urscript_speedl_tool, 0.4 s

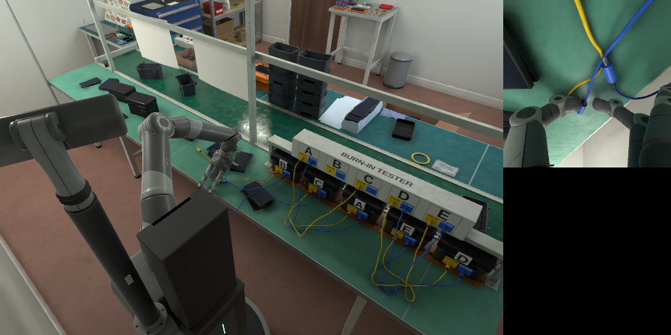R -210 1110 1152, -34 94 6, -38 -8 -92, 17, tips 0 -21 158, 30 123 159, 0 19 160, -30 125 157. Base. Camera 1868, -2 68 74, 100 3 0

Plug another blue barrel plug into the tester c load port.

speedl(in_tool([0.005, -0.003, 0.008, 0.00, 0.00, 0.00]), a=5)
rq_move(227)
set_thumb([0.000, 0.000, 0.000])
set_index([0.000, 0.000, 0.000])
set_middle([0.000, 0.000, 0.000])
set_ring([0.000, 0.000, 0.000])
set_base([0.000, 0.000, 0.000])
